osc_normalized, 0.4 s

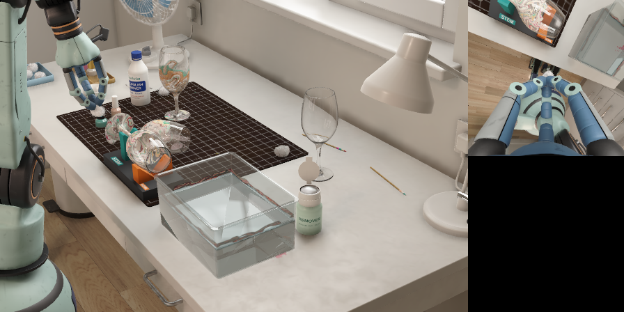R 209 189 259, 18 -13 -98, -9 -99 11, 0, tips 0 -7 148, 5 3 148, -9 6 149. Base. Camera -274 -1229 878, 45 77 -46, 86 -52 -3

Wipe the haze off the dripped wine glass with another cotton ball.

[0.147, -0.583, 0.000, -0.012, -0.007, -0.251, 1.00, 0.000, 0.000, 0.000, 0.000, 0.000, 0.000, 0.000, 0.000, 0.000, 0.000, 0.000, 0.000]
